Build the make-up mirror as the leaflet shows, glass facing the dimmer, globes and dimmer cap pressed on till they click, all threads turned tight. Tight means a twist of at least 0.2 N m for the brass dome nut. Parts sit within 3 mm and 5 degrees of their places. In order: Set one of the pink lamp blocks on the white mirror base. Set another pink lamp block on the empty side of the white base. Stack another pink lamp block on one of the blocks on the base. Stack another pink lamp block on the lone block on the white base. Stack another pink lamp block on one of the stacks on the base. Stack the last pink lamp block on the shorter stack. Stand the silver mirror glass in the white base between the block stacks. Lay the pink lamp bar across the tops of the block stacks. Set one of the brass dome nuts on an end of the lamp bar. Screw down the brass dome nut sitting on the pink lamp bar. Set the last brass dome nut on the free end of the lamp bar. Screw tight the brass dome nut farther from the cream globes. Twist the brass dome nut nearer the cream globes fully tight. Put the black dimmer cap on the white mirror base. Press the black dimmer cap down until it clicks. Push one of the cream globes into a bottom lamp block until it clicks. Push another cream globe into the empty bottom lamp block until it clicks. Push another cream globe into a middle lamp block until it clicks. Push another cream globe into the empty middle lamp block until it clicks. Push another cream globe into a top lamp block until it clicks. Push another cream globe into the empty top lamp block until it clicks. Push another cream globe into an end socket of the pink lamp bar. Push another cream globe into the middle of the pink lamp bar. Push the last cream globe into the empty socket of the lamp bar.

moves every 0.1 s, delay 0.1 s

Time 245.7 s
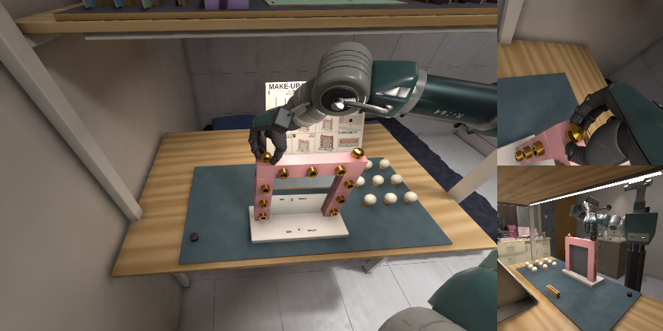C546 R513576332499600500430500572022t515529624i524567626m507566626r490540566l478540559e608534288 E483545

R499500497500542499500t502514496i498488498m499489496r500500498l501500498
R499500497500549500500t503523491i497482495m499484493r500500497
R499499498500554500500t502524490i497482494m499484493l501501497
R498499498500558500500m500487494r500500497
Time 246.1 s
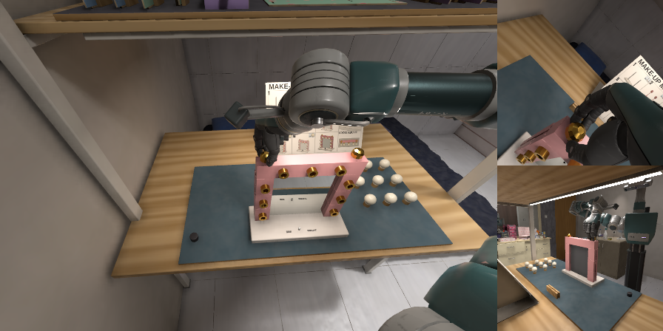C546 R513577331500600499478501597018t515532624i524566626m506564625r490540564l479540558e601525294 E483545

R498499499500560499500m500489495r500500497l500500498e441462522
R498499499500560499500l500500498
R499499500500561500500t503525490r500500497l500500498e447478515
R500499501500560500500
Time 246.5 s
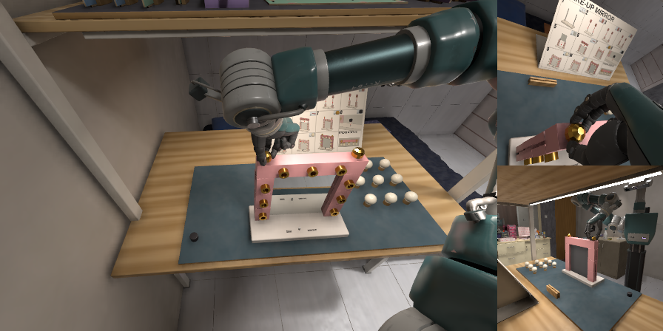C546 R512576331500600499567501574017t514531624i524564625m506562624r490540561l479540555e573508305 E483545

R500499501500553499500i498485495m500490496r500501497l500501498e464489508
R501499501500544499500
R502498500501528500500
R502498500501512501500t507526490i497487496r500501498l500501498
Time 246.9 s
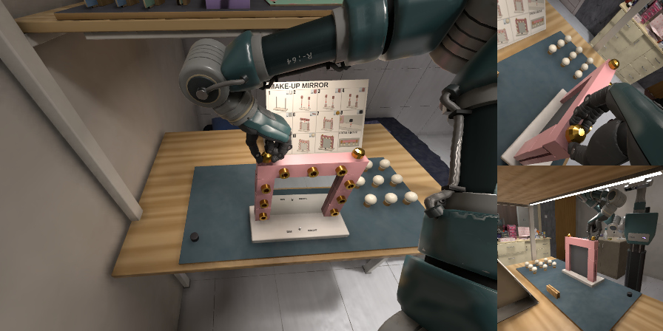C546 R513577332500600499599500513016t512530624i525562625m506562624r490541558l478541553e562506307 E483545

hold
Rt508525491i497489496
R501499500500500500500t507523492i497490497m500492497r499501499
Rt503511498i499496499m500496499
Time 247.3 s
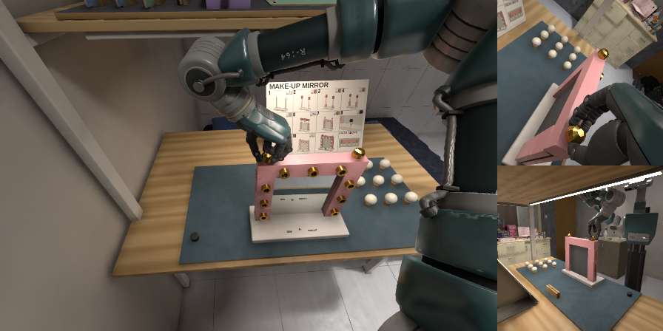C546 R513576332500600500600500507017t512530624i525562625m506561624r490542556l478542551e562506307 E483545

Rt499500500i501500500m500501500r500500501
R501494500500491501500t499499500i500501500
R500488499500478501500t500499500i500502500m500502500e511494492
R499488498500464501500t500500499i500503500m500502500e519495489
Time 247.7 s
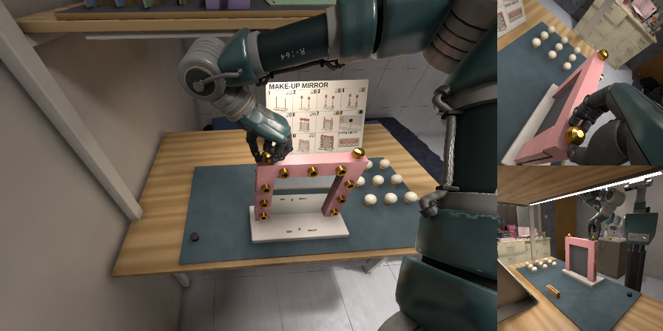C546 R513575332500600499599500515022t511526625i525563625m506563625r490542557l478542551e564505306 E483545

R499494497501454500500t500498499i500504500m500504500e528502489
R499499497501449500500t502496500i500506500m500506500r500499504l500500503e536510490
R500500497500448500500t503497500i499505500l501498505
R500500498500448500500l501498506
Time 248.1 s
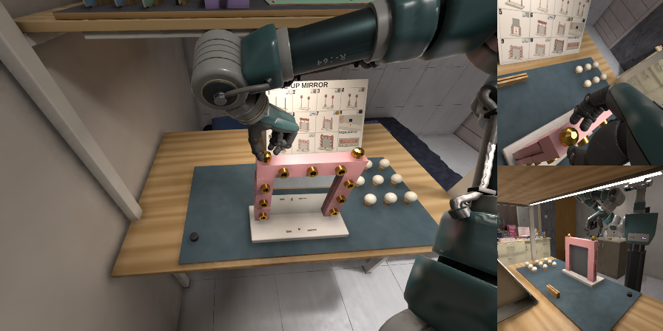C546 R513573332500600500568500573028t512524624i525568625m506568625r490541559l478542552e578508301 E483545

R500500498500448500500m500502500r500500502l500499503e550527483
R500499498500448500500r500500502l500500502
R500499498500448500500l500500502
R500502499500448500500r500500502
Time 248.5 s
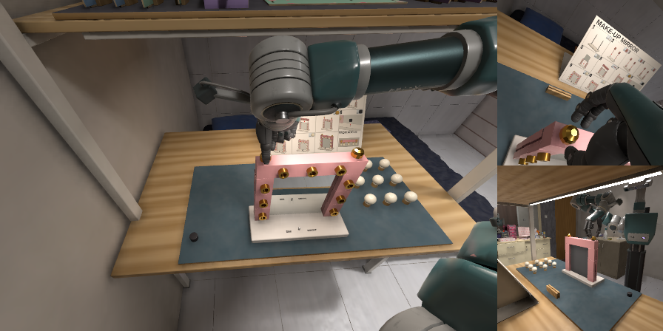C546 R513573331500600499500501600031t514524624i524570625m506570625r490541562l478540557e598521295 E483545

R500504500500449500500r500500502e535539481
R500506500500455501500l500499501e525531484
R499508500500463501500r500500502e516524490
R499507500500476501500e509515494
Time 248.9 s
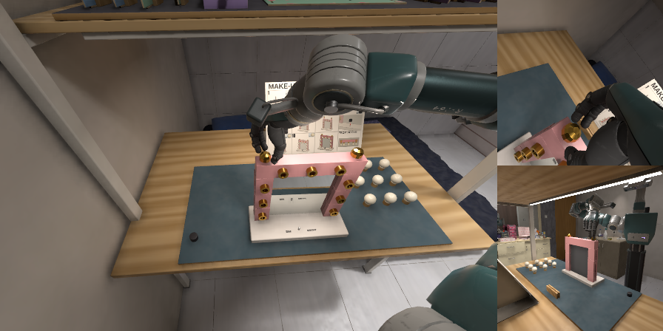C546 R513575332500600500436500577032t514524624i524570625m506570625r490541564l478540559e608534289 E483545

R499504500
R499500499500498500500
hold
Ri499499500
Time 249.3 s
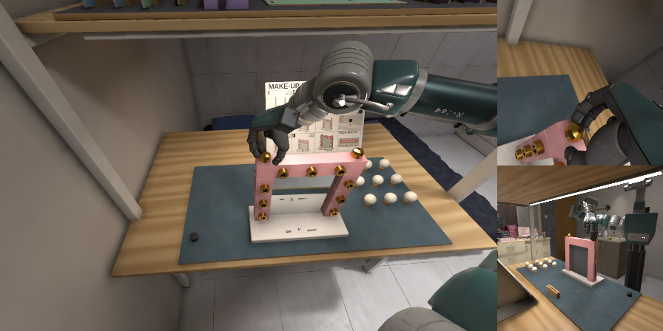C546 R513576332500600500425500567032t514524624i524570625m506570625r490541565l478539559e609535289 E483545

R499500498500501500500t501505500i499495500m500494500
R499500498500503500500t501509500m500490500
R499500498500504500500i500498500m500496500
R499500498500503500500t500503501i500501500m500501501
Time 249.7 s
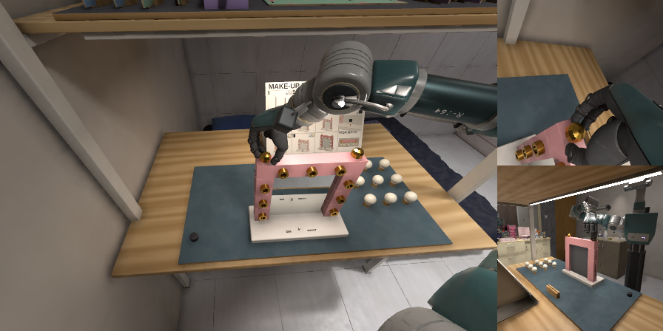C546 R513576332499600500427500569022t515529624i524568626m506565625r490541565l478539559e609535289 E483545

R499500498500510500500t500499500i500497499m500498499
R500500498500522500500t501509497i499491498m500492497r500500499l501500499
R499500497500534499500t502520492i499486496m500487495r500500497l501500497
R499500497500544499500t503525490i498485495m500486494e478472514
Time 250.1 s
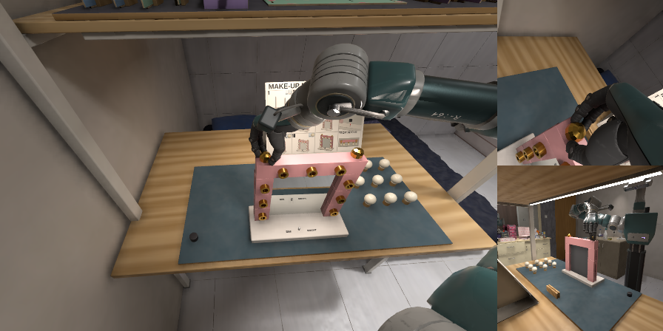C546 R513576332500600499450501587018t515532623i524566625m506564625r491541564l479539558e606531291 E483545

R498499497501550500500t503523491r499500497
R498499497501551500500i497486496m499487495r499500497l500500498
R498499498500551499500l501501498e452464521
R498499499499552499500r500500497l501501498
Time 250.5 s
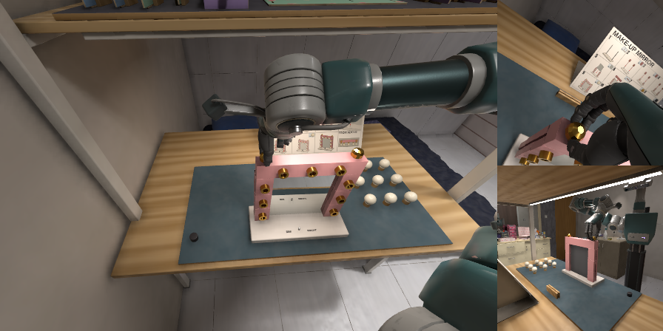C546 R512577331499600500520501598017t515533623i524566625m506563625r490540561l479540555e589516299 E483545

R498499500500552500500t503523491r500501497l500501498e450474517
R499499500500551500500
R499499500500551500500t504524490r500501497l500500498
R500499501500551500500e465493511
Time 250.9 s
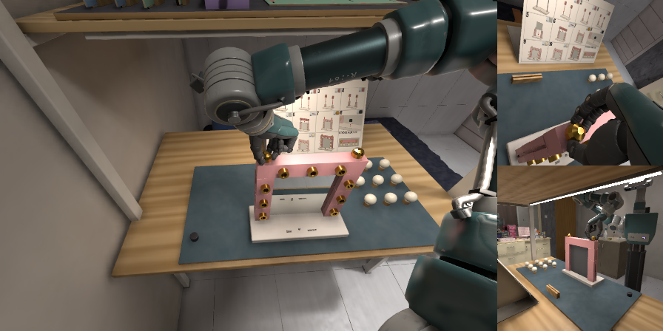C546 R512577331500600500581501559017t515532624i523565625m506562625r490541558l478541553e571508305 E483545

R501499501500545500500t504525490r500501498l500501498
R501499501500537500500
R501499500500524500500
hold
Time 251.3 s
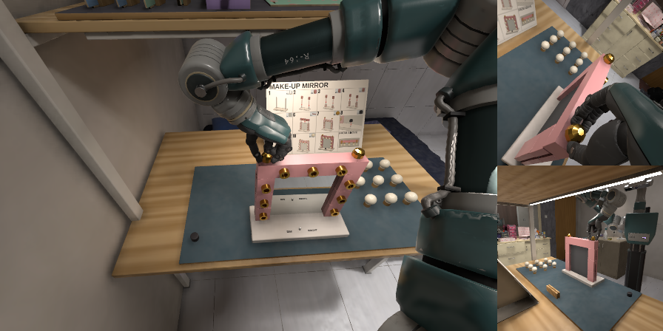C546 R513577332500600500600500509017t514531624i523564625m506561624r490542556l478541551e563507308 E483545

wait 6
Rt505525491i499489497m500491496r500501500
Rt502512496i500495498m500495498
R501498500500498500500t500499500i499500500m499500500r500499500e501497497
R501492500500486500500i499501500m500501500r500499500e503486488
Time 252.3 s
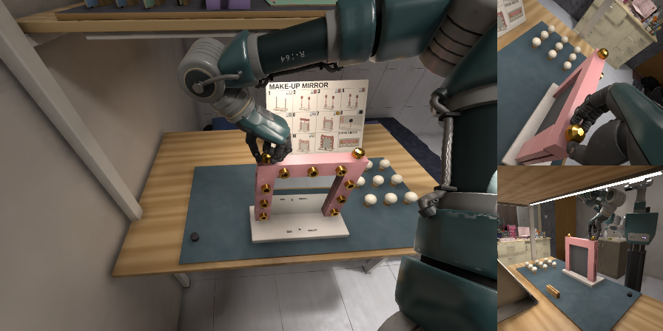C546 R513577332500600500600500508018t514530624i524564625m506561625r490543556l478542551e562507308 E483545

R500487499500471500500t500499500i500502500m500502500e511485484
R498489497500455501500t500501499i500503500m500503500e525494486
R499496496500445501500t500499500i500504500m500504500e538506488
R500499497500441500500t501496500i500505500m500506500r500498502l501498502
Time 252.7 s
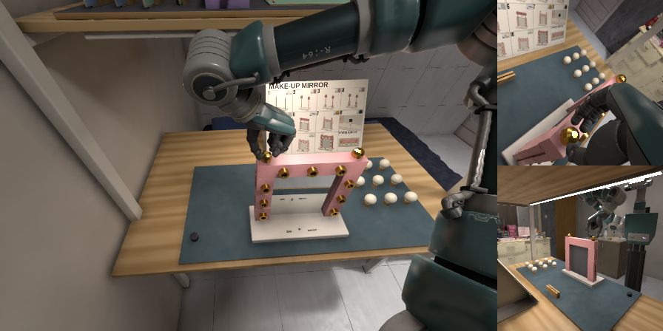C546 R513573331500600499578501562023t514528624i523567625m506565625r490542556l478541551e571504302 E483545

R500500498500440500500i501503500m501505500r500499506l501498505
R500500498500440500500r500499505l500499504
R500500498500441500500r500500504l500499503
R500501498500443500500r500500502l500500502
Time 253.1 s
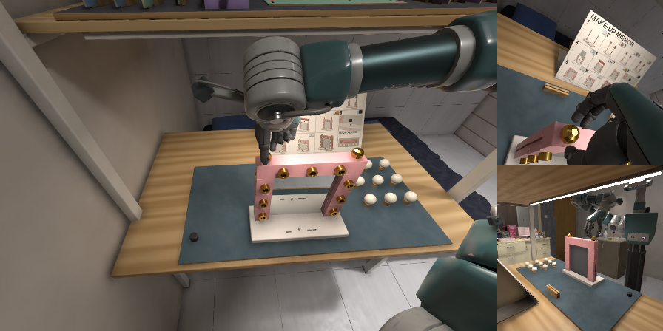C546 R513573331500600499514501599030t515524624i524570625m506569625r490540561l478540555e588513298 E483545

R500503499500446500500m500501501r500500502
R500506501501452500500r500500502l501500502e532537482
R499509501500459501500r500500502e521527486
R499507500500473501500r500500502l500500502e511518492
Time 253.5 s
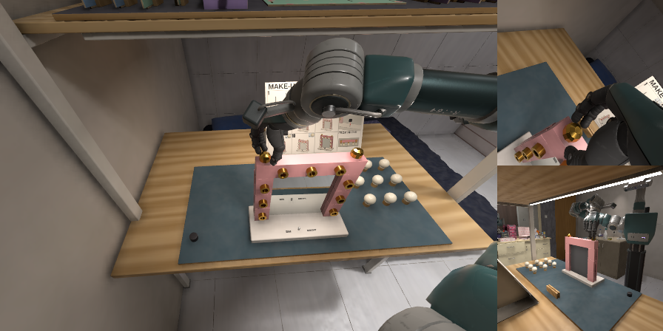C546 R513575332501600500444500583031t515524624i524570625m506570626r490540563l479539557e605530291 E483545

R499503500r500500502l500500502
hold
hold
R499500499500502500500m500498500
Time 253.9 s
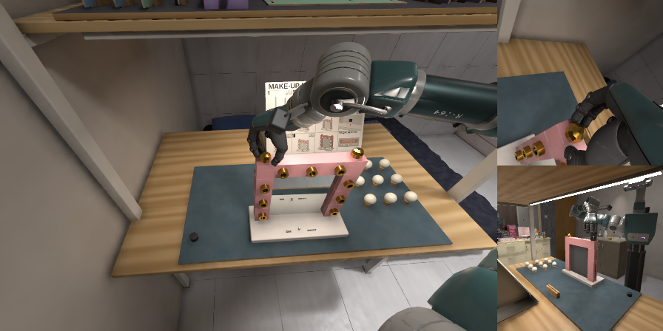C546 R512576332500600500431500572031t515524624i524570625m506571626r490540566l479539559e608534289 E483545

R499500499500503500500t500505501i500495501m500494500
R499500499499503500500t500509501i500491501
R499499498500505500500t500504500i500496500m500494499
R500499498500516500500t500505500i500498500m500495500
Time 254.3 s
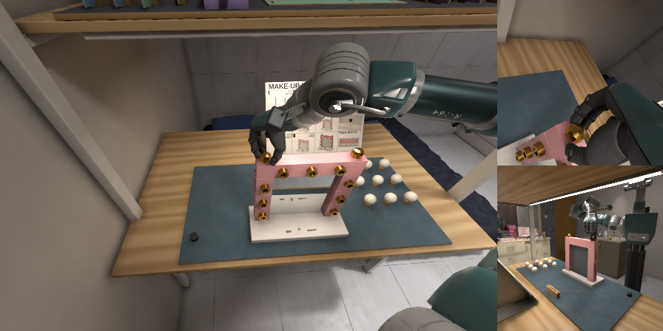C546 R512576332500600500435500576021t515529625i524565626m506565626r490540566l479539560e608533289 E483545

R500500497500529500500t501509497i499493498m500495498r500500499l500500499
R499500497500541500500t503519494i498487497m499490496r500500497l500500497e479475513
R499500496500549499500t503526489i497483494m499486493l501500497
R498500497500555499500r500500497e455459523
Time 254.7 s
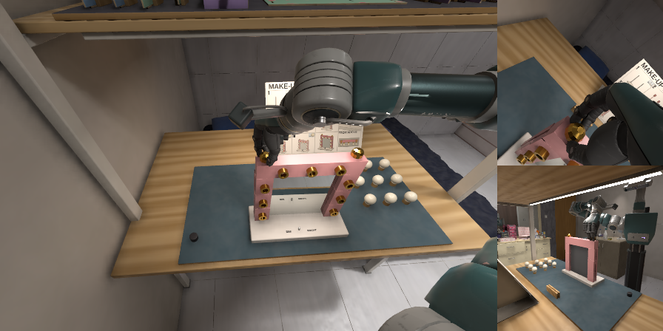C546 R512577331499600499483501599017t515532624i524565626m506564625r490540563l479539557e599524294 E483545

R498500498500558499500t503525490i497482494m499486494r500500497l501501498
R498499499500559500500l501501498e443465521
R498499499500559500500t504526490r500500497l500500498
R499499500500559500500r500500497l500500498e449482515
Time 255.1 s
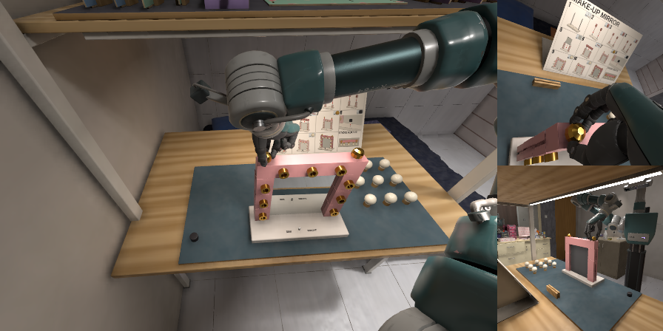C546 R512577331499600500553501585017t514531624i524564626m505562625r491540561l479540555e583512301 E483545

R499499501499559499500t505525491i497485495m500489496l500500498
R500499501499552499500t505524491i497486495m501490496r499501498l500501498
R501499501500541500500t505522492i498487495m501491496r499501498l500501498
R501499500500525500500t505521493i498488496
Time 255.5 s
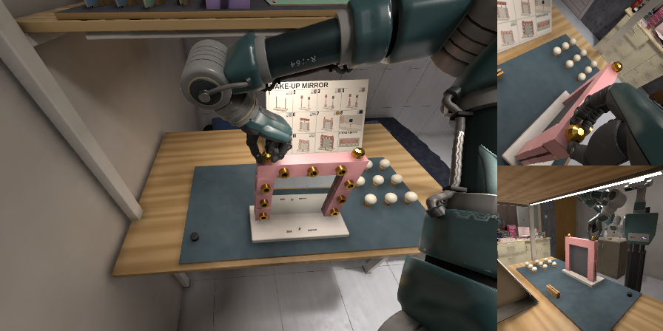C546 R513577332500600499597500523017t513530624i524563626m506562625r490540558l479540553e565507307 E483545

R501499500500511500500t505520494i498489497m499492497r500501499l500501499e495498500
Ri498490497l500501499
Rm499493497r500502499
Rt505517495i499492498m500495498r500501499
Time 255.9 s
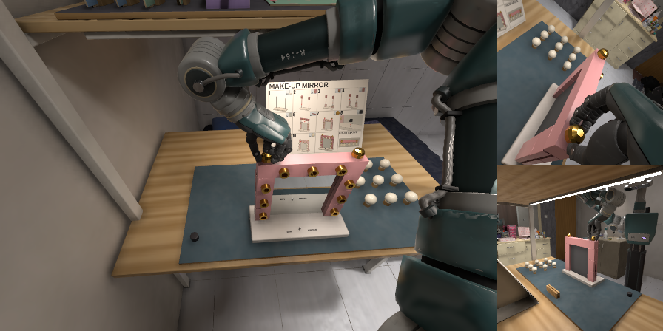C546 R513576332500600500600500507018t513529624i524562626m506561625r490541557l478542551e562507308 E483545

Rt502507498i499497499m500498499
Rt500499500i500501500m500501500r500499501
R500494500500490500500i500501500m500501500r500499501l500500501e504494494
R499488499500476500500t500499500i500502500m500502500e508485486
R499488497500461500500t501499500i500503500m500503500e519489484
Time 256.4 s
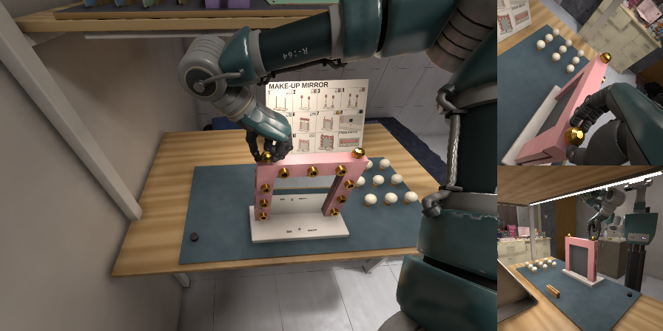C546 R513574332500600500597500523022t513526625i524564626m506563625r490541557l478542552e563504304 E483545

R499494496500451500500t501497500i500505500m500505500l500499500e531500487
R499499497500446500500t501496500i500506500m500506500r500499504l501498503e542510489
R500500498500444500500t501497500m501505500l500499503
R500500498500444500500t501499500l501499506
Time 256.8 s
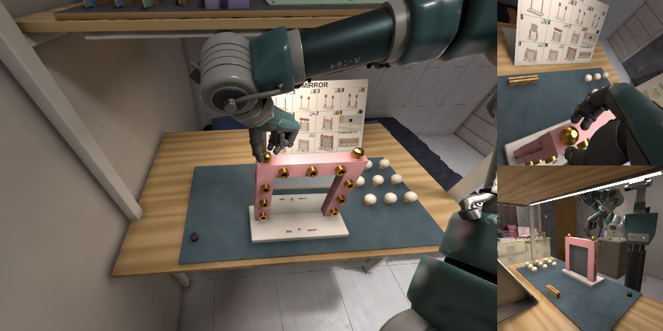C546 R513573331500600499555501583031t514523625i524570626m506569625r490540560l478540554e579507300 E483545

R500500498500445500500t501500500r500501504
R500501498500445500500l501499504
R500504499500445500500r500501503
R500507500500452500500r500500502
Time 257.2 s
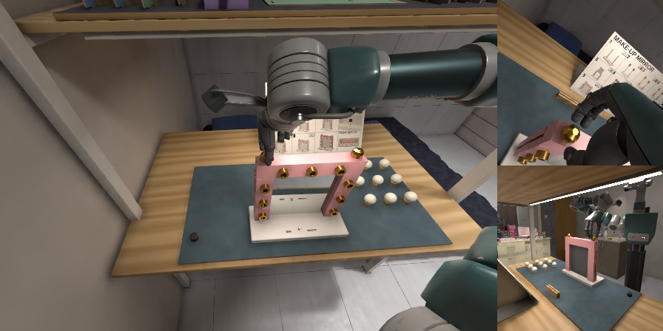C546 R512574331500600499478501598032t514523625i524570626m506570625r490541564l479539559e600523293 E483545

R500509501500461500500l500500501
R499506500500476500500r500499501
R499503499r500499501
hold
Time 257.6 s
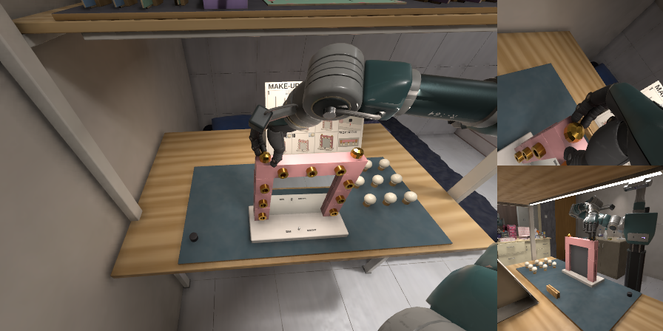C546 R512576332500600500444500583032t514523625i524570626m506570625r490541565l479539560e606532290 E483545

hold
R499500499500502501500t501502500i500497500m500498500
R499500499500503501500t501506500i500494500m500495500e501497497
R499500499500504500500e500497499
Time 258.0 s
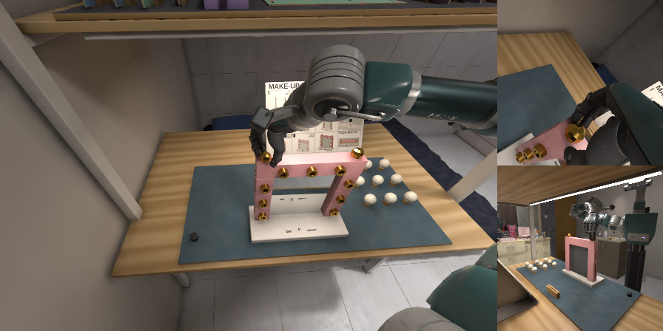C546 R512576332499600500446500584028t515525625i524568626m506568625r490540566l479539560e606532290 E483545

R499499498501505500500t500505500i500494500m500495500e499496499
R500500497500515500500t500505500i500499499m500495500
R500499497500527500500t500502500i499497499m500498500
R499500497500540499500t501509497i498492498m500496498r500500499l500500499
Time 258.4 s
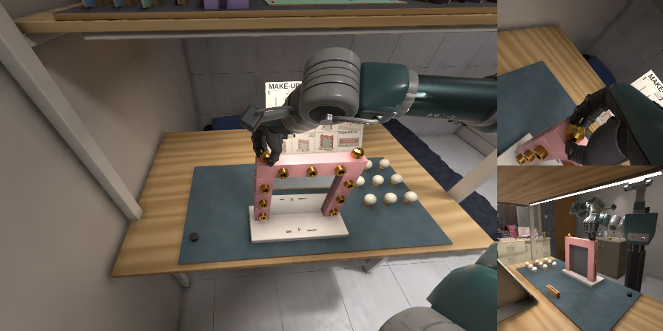C546 R513577332499600500465500594020t515530625i524567626m507564626r490540566l479539560e603527292 E483545

R498500497500549500500t502519493i498486496m499491495r500500497l500500497
R497499498500553500500t503526489i498483495m499487494l501500497e451462522
R498499499500555500500m499488495r500500497
R498499499500555499500i497484495r500500497l501501498e446472518
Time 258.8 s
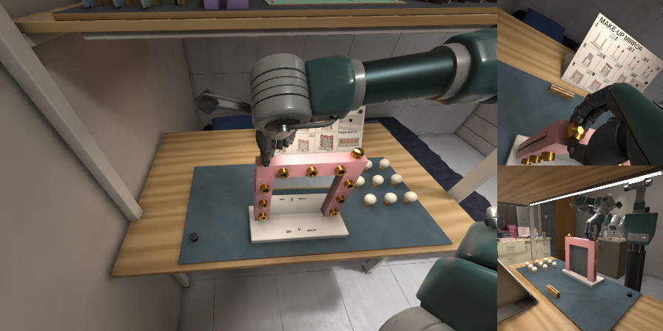C546 R512577331499600500537501593016t514532624i525564625m506562624r490540563l479539557e585513300 E483545

R498499500500555499500t505525490l501500498
R499499500499555500500r500500497l500500498e456487513
R500499501499553500500r500500497l500500498
R500499501500546500500
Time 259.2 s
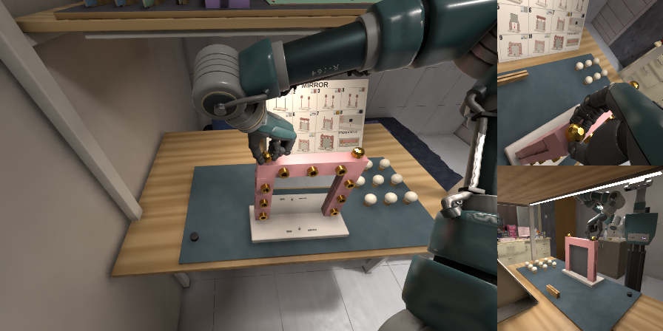C546 R512577332499600500588501548016t513531624i524563625m506562624r491540560l479540555e570507305 E483545

R501499501500536500500t507525491i498487496m500491496r500501498l500501498
R501498500500521500500
Rt508524491i498488496r499501498l500501498
Rt508523492i498489497m500492497r499501499
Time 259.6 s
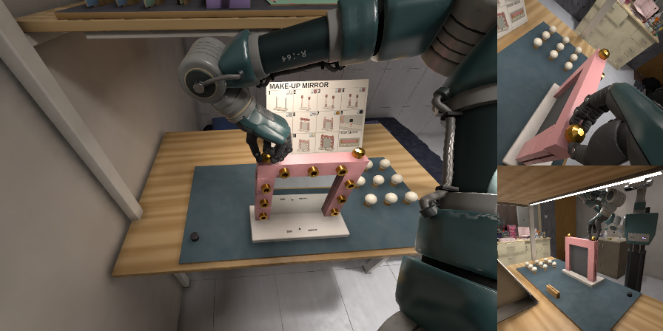C546 R513577332500600500600500508016t512531624i524563625m506562624r491541558l479541553e563507308 E483545

Rt508522492m500493497r499501499
Rt505516495i498492498m500495498
Rt501506499i499497499m500498499
R501498501499498500500t499500500i500501500m500501500r500499500
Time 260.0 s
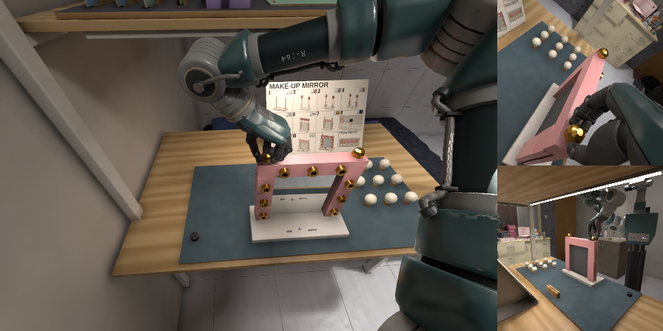C546 R513576332500600500600500507017t513530624i524563626m506562624r490542557l478541552e562507308 E483545

R500492500499486500500t500499500i500502500m500502500e506494494
R499487499500472501500i500503500m500503500e510484484
R499489497500457501500t501500499i500503500m500502500e521487482
R499495495500447500500t501496499i500506500m500506500r500500502l500500502e534500485
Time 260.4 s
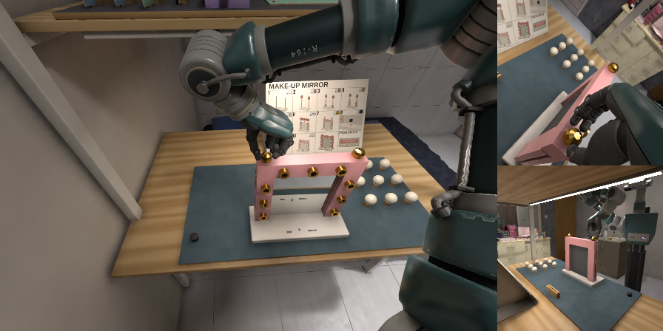C546 R513573332499600500594501534022t512527624i524565626m506564624r490540557l478541551e564504304 E483545

R499499497500443500500t501495500r500500504l501498503
R500500498500442500500t502496501r500499504l500498505
R501500498501442500500t502499501m500502501r500500506l500499503
R501500498501442500500r500500504l500500502
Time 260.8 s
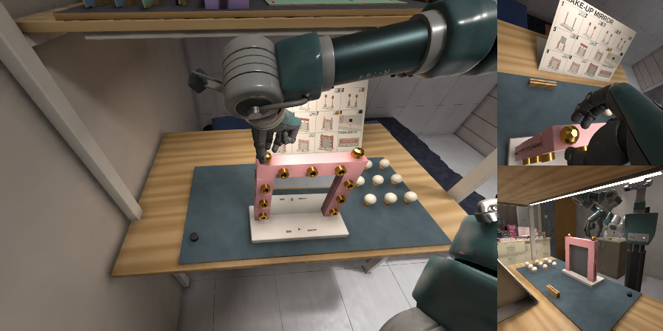C546 R513573331500600499539501592032t514523624i524570626m506569625r490540561l478539555e581508299 E483545

R500502498500443500500r500501503l501500502
R500504499500445500500r500500502
R500507501501452500500r500500502e533538482
R499508501501461501500l500500502
